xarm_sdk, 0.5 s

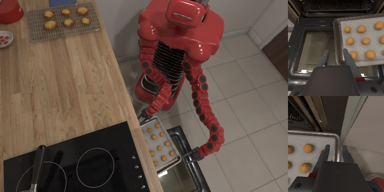R 576 0 151, 46 -30 -84, -61 -79 -5, 34. L 683 417 154, 53 -41 -74, -62 -79 0, 39. Camera 933 91 1382, -42 -11 -90, -42 90 9
right.set_servo_cartesian([576.4, -0.3, 150.8, -176.6, -33.0, -39.8])
right.set_gripper_position(365)
left.set_servo_cartesian([683.4, 417.0, 154.3, 179.9, -42.0, -38.0])
left.set_gripper_position(415)

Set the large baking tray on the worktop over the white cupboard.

right.set_servo_cartesian([576.4, -0.5, 114.8, -176.6, -33.0, -39.8])
left.set_servo_cartesian([683.2, 417.2, 118.8, 179.9, -42.0, -38.0])
